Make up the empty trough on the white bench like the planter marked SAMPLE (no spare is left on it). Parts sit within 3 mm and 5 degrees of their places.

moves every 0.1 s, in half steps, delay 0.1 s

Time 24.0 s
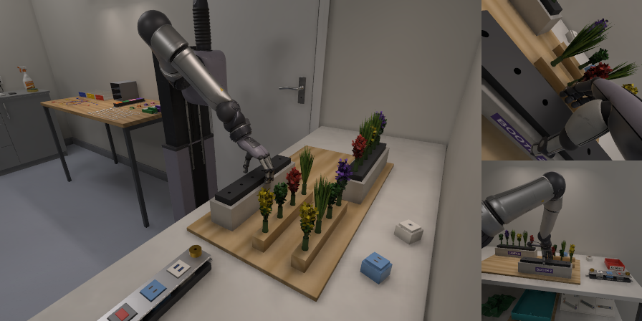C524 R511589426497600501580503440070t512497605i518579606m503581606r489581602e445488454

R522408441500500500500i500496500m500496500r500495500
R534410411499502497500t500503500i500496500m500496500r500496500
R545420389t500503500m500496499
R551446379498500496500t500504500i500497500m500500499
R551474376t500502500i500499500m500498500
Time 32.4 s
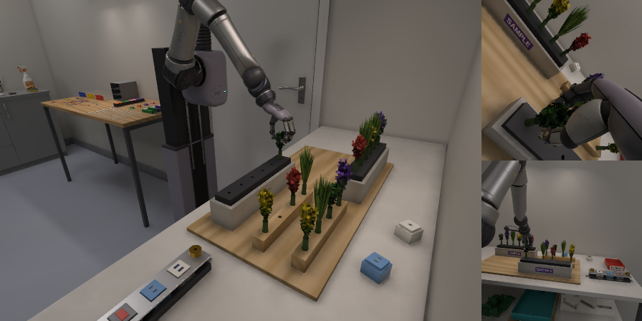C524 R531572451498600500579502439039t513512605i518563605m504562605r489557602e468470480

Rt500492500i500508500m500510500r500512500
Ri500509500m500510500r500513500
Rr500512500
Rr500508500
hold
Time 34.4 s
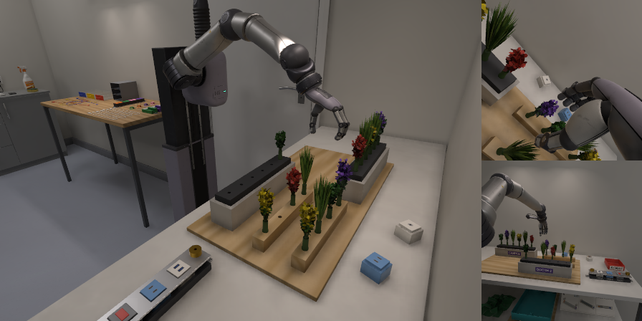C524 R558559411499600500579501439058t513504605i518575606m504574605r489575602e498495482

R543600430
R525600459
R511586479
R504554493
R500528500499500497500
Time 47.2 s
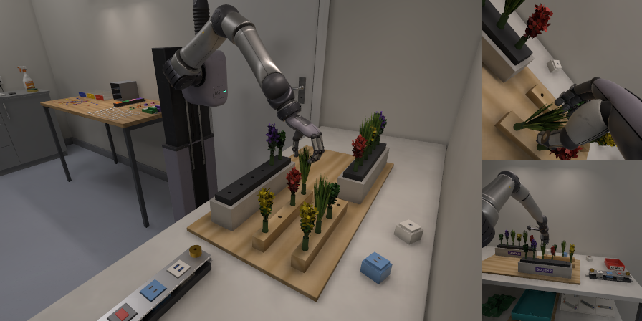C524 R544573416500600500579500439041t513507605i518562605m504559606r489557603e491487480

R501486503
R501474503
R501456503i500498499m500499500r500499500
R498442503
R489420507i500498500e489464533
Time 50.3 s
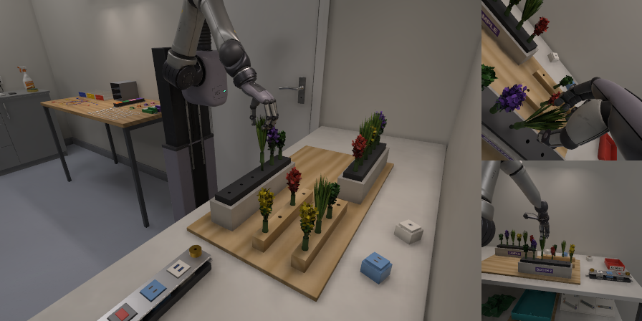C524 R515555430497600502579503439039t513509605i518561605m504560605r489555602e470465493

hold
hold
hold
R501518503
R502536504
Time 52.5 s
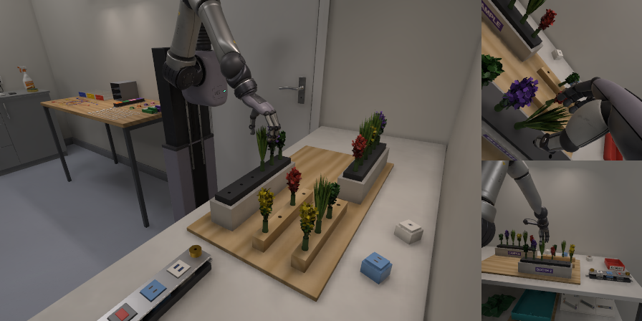C524 R516561430497600502579503439058t512503604i518574605m503574605r489572602e468466488

hold
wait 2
R501496503
R499476502e501494517
R496456495
R486438473
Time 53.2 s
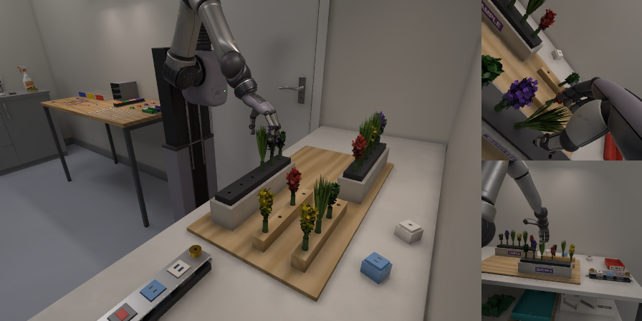C524 R515560430497600502579503439058t512504604i518574605m503574605r489575602e469465490

R477436446498500499500
R477454413
R482480385498500499500e506532433
R491506370499500497500
R496526366
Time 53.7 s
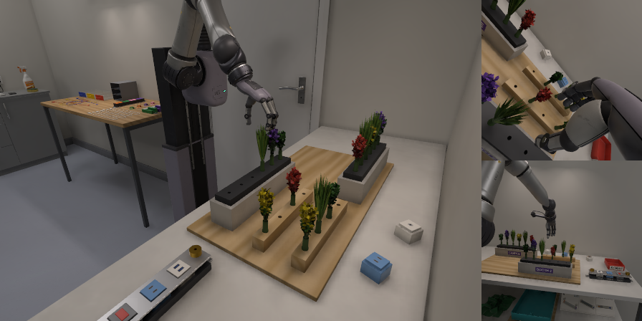C524 R512551415498600501579502439058t512504604i518574605m503574605r489575602e471469484

R501544369497500498500
R503556373497500498500
R506568379
R506578388497500498500
R506590403
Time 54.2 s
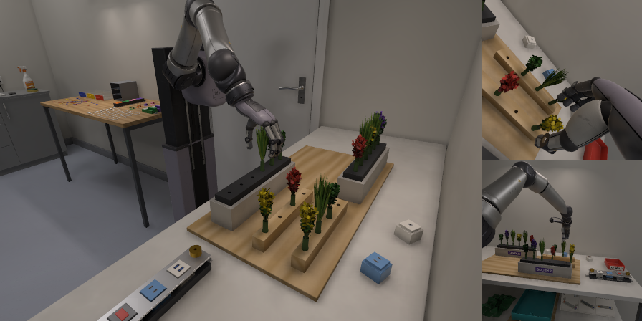C524 R513561389499600501580501439058t512504604i518574605m503574605r489575602e474488463

R503596422
R503590450e494598449
R501574475
R501548491
hold
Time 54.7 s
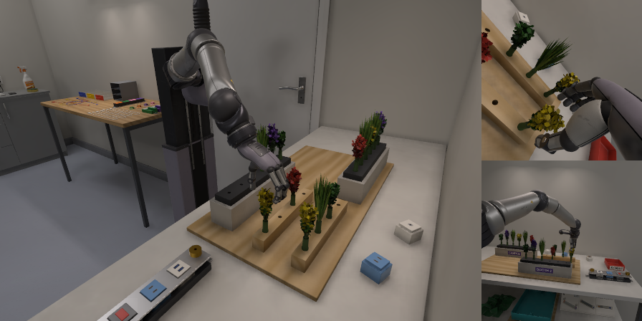C524 R513578376500600500580500439058t512504604i518574605m503574605r489575602e474506454

hold
hold
hold
hold
Rt500506500i500495500m500495500r500494500
hold
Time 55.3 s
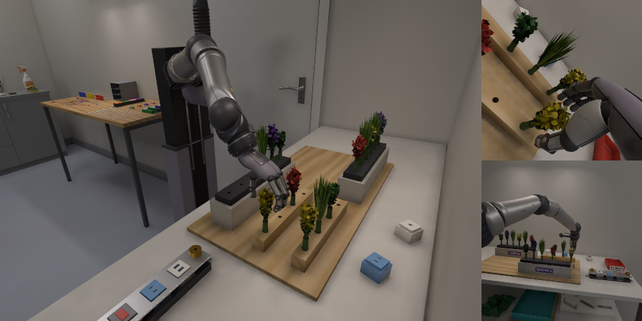C524 R513580376500600500579500439058t512504604i518574605m503574605r489575602e474507453

Rt500506500i500495500m500495500
Rt500505500i500495500m500495500r500495500
Rt500505500i500495500m500495500r500495500
Ri500495500m500495500r500495500
Rt500504500i500495500m500495500r500495500
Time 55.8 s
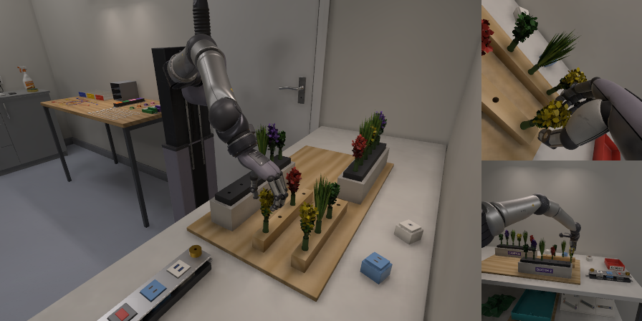C524 R513580376500600500579500439041t513512604i518566605m504566605r489566602e474507453

Rt500499500i500499500m500495500r500495500
Rm500498500r500495500
Rt500502500i500499500m500501500
R500492504m500501500r500498500
R498480503
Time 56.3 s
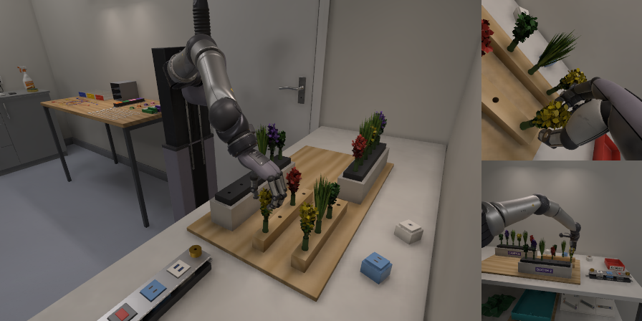C524 R513580376500600500579500439040t513512604i518564606m503563605r489559602e474507453

R498464503t500503500i500498500m500499500r500499500
R501448503
R500430512
R497412524
R492398547e493408545
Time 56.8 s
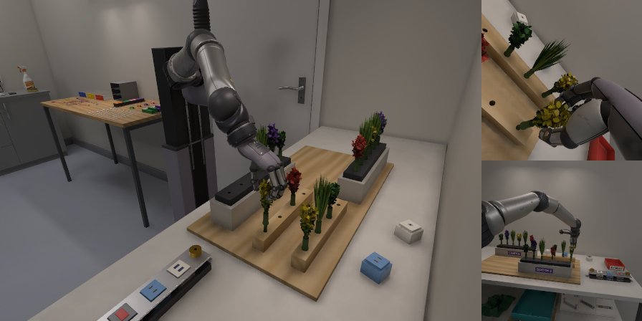C524 R513572376500600500580500439039t513513605i518564606m503563605r489558602e474500456

R488392573e489388564
R485398597e483378581
R482408613
R480424627
R480440636502502501500
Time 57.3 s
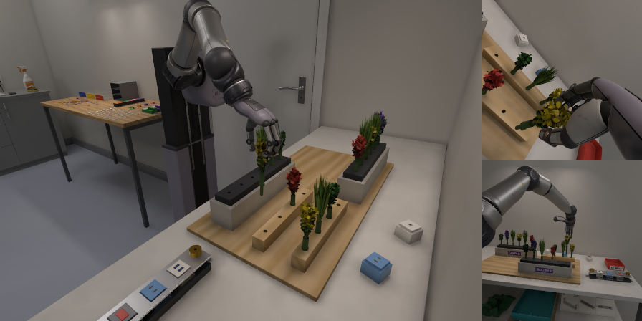C524 R511553392501600499580499439038t513513605i518563606m503563605r489558602e471477472

R479466637e467420602
R481500634
R483530612
R489550578
R494548543
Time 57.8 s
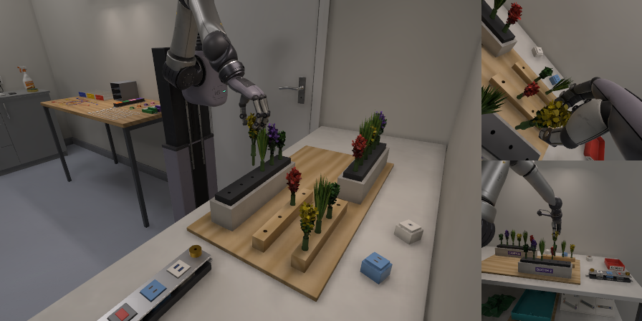C524 R507550417500600500579499438038t513513605i518563606m503563605r489558602e464465487

R499534521
hold
hold
hold
hold
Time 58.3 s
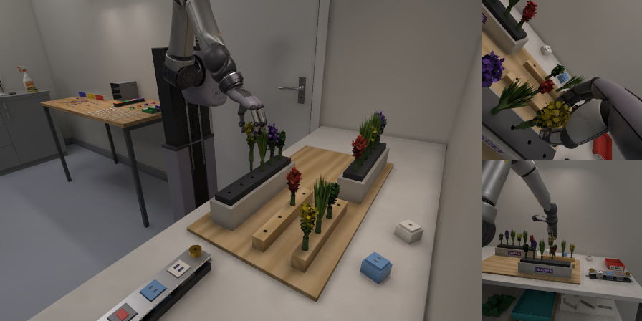C524 R507555421500600500579500439038t513513605i518563606m503563605r489558602e463465485

hold
R500504500499500497500
R498508499499500494500
R498514499
R498516499
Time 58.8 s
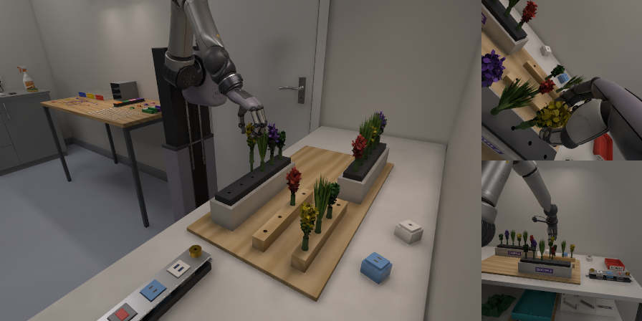C524 R507557420502600500579498439038t513513605i518563606m503563605r489558602e460465483

R500518500
R503520502
R502524501
R501526503
R499520502
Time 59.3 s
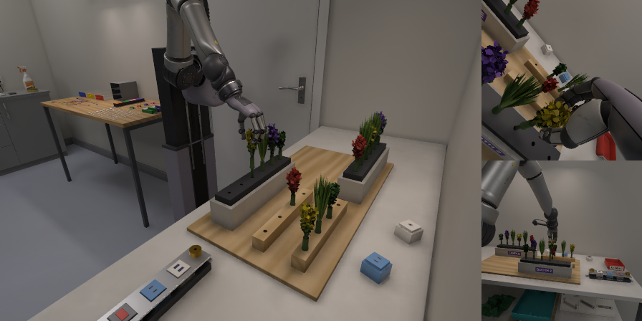C524 R507561420502600500579498439038t513513605i518563606m503563605r489558602e457467478

hold
hold
hold
hold
hold
R502520504
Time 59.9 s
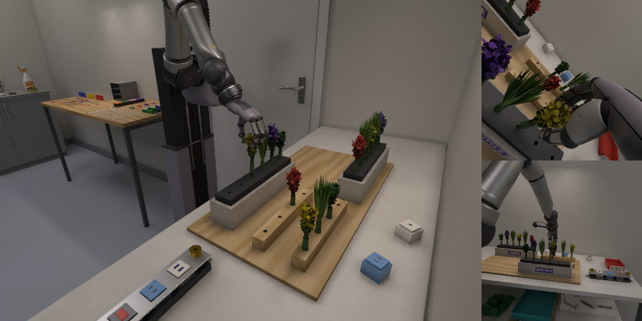C524 R507563420502600500579498439038t513513605i518563606m503563605r489558602e456468477

R502536504
R502536504
hold
hold
hold
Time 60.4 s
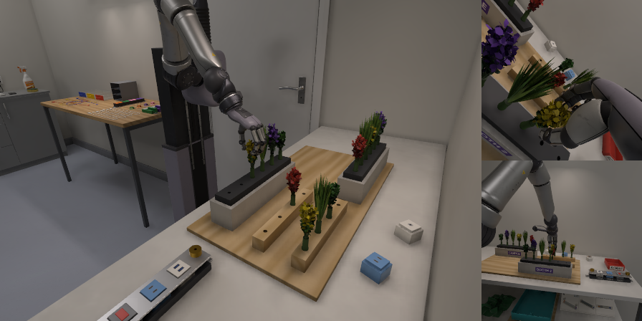C524 R507568420502600500579498439038t513513605i518563606m503563605r489558602e452471471

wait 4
Rt500501500i500499500
Rt500499500i499500500
Rt500498500i500502500m500502500r500502500
Rt500497500i500503500m500503500r500503500
Rt500496500i501505500m500505500r500505500
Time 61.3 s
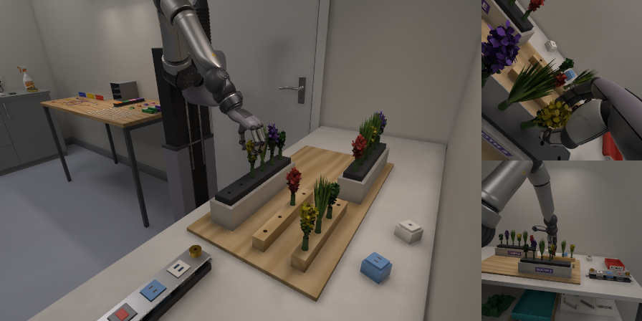C524 R507568420502600500579498439040t512512605i518564606m503564605r489559602e452471471

Rt500491500i500510500m500510500r500512501
Rt500493500r500512501
Rr500511500
Rt500499500
hold
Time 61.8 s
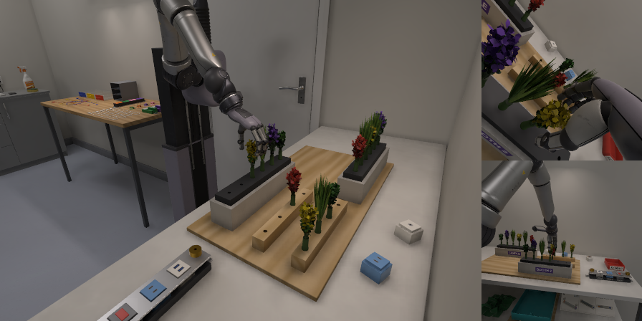C524 R507568420502600500579498439058t512504605i518575606m503574605r489573603e452471471

hold
hold
R502474501
R502448497e535472550
R509420485497500498500e552468568
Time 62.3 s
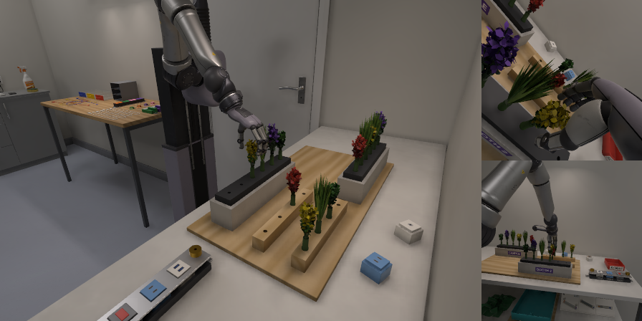C524 R507565420503600500579498439058t512504605i518575606m503574605r489575602e454469474

R520406468496500495500e556478561
R539414442494500491500
R557432420492500490500
R574456407490498489500
R584476402490498489500
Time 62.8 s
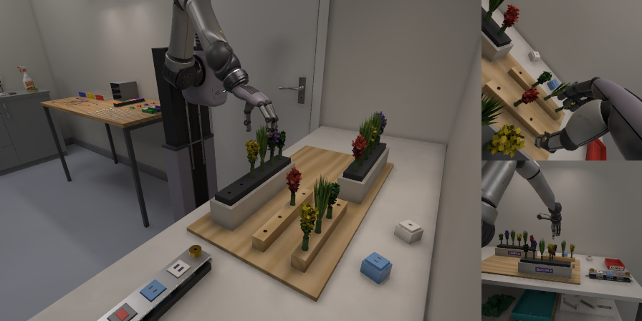C524 R515550408508600496579491439058t512504605i518575606m503574605r489575602e466469479

R592492401489500488500e554570439
R592504401489500488500e553584434
R592518401489500488500e550598430
R588532404489500488500e549616429
R579556410490500489500
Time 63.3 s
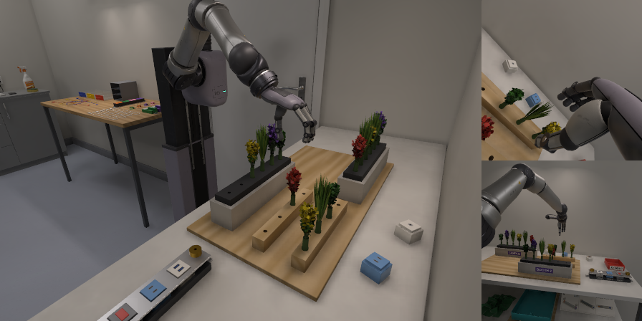C524 R533551387515598489578482440058t512504605i518575606m503575605r489575602e478487467

R567576419490500489500
R547590440
R527596460
R513588480
R505572491
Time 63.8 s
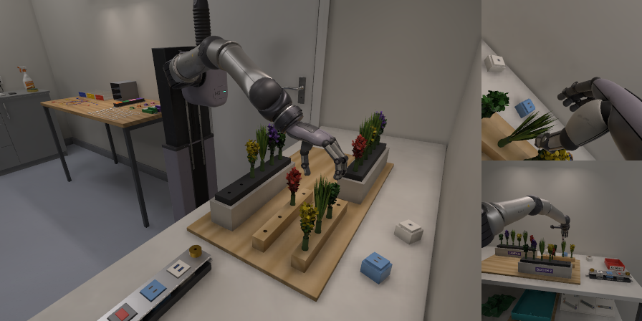C524 R543568375519597486577476441058t512504605i518575606m503575605r489575602e482512457

R501546498
hold
hold
hold
hold
